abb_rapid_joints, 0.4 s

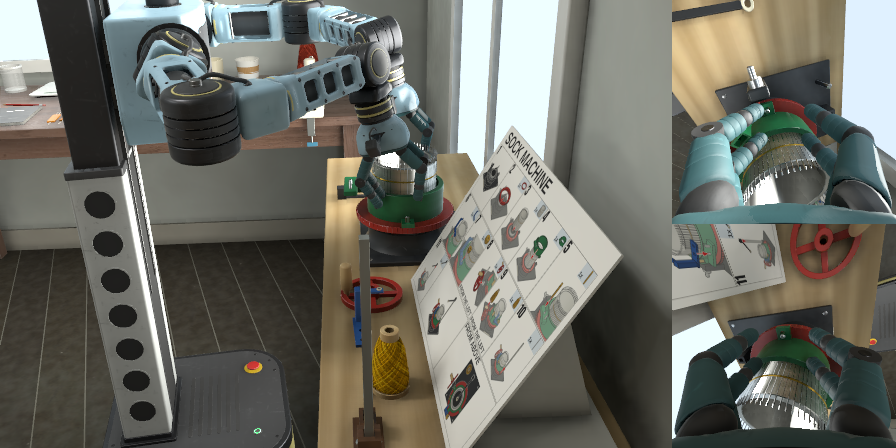R joints 58 83 -56 128 -103 84 64, 423 -330 897, 25 -4 -97, -91 35 -24, 52, tips 19 -34 131, 19 34 131, -19 34 131, -19 -33 131. L joints 92 -15 -91 62 -100 81 55, 481 -171 907, 23 -9 -97, 90 -36 25, 41, tips 19 29 131, 19 -29 131, -19 -27 131, -19 29 131. Torso joints 623. Base. Camera 179 -1334 1321, 12 90 -42, 99 -15 -4
T_ROB_R: MoveAbsJ [57.8,83.5,-56.4,127.6,-103.3,84.3,63.9], vmax, fine, tool0;
T_ROB_R: g_MoveTo 51.6;
T_ROB_R: Set_thumb [18.6,-34.0,131.2];
T_ROB_R: Set_index [18.6,33.8,131.0];
T_ROB_R: Set_middle [-18.6,33.8,131.0];
T_ROB_R: Set_ring [-18.6,-33.4,130.8];
T_ROB_L: MoveAbsJ [92.1,-14.6,-90.5,61.5,-99.6,81.5,55.0], vmax, fine, tool0;
T_ROB_L: g_MoveTo 41.3;
T_ROB_L: Set_thumb [18.8,28.6,131.2];
T_ROB_L: Set_index [18.6,-28.9,131.3];
T_ROB_L: Set_middle [-18.6,-27.2,131.0];
T_ROB_L: Set_ring [-18.6,28.6,130.9];
Set_torso [622.7];
Set_base [0.0,0.0,0.0];

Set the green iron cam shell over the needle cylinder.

T_ROB_R: MoveAbsJ [58.5,81.0,-56.4,127.5,-105.6,87.5,64.5], vmax, fine, tool0;
T_ROB_R: Set_thumb [18.6,-34.4,131.2];
T_ROB_R: Set_index [18.6,33.6,131.4];
T_ROB_R: Set_middle [-18.6,32.9,130.6];
T_ROB_R: Set_ring [-18.6,-33.8,130.9];
T_ROB_L: MoveAbsJ [91.2,-12.0,-90.4,64.7,-100.3,79.5,57.2], vmax, fine, tool0;
T_ROB_L: g_MoveTo 41.5;
T_ROB_L: Set_thumb [18.8,28.8,131.2];
T_ROB_L: Set_index [18.6,-29.2,131.3];
T_ROB_L: Set_middle [-18.6,-28.7,131.1];
T_ROB_L: Set_ring [-18.6,29.0,131.0];
